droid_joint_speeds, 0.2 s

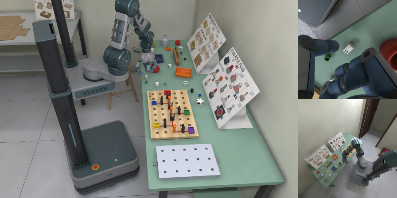R joints 50 -84 16 136 0 28 40, 394 23 56, 0 0 -100, 99 -11 0, 47, tips 0 -33 157, -15 0 129, 0 33 157, 23 0 97. Torso joints 579. Base. Camera -128 -1264 1042, 29 69 -66, 92 -38 1

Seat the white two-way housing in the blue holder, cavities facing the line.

[-0.06, 0.05, 0.23, -0.05, 0.01, -0.12, -0.22, 0.71, 0.000, 0.000, 0.000, 0.000, 0.000, 0.000, 0.000, 0.000, 0.000, 0.000, 0.000, 0.000, 0.000, 0.000, 0.000, 0.00]
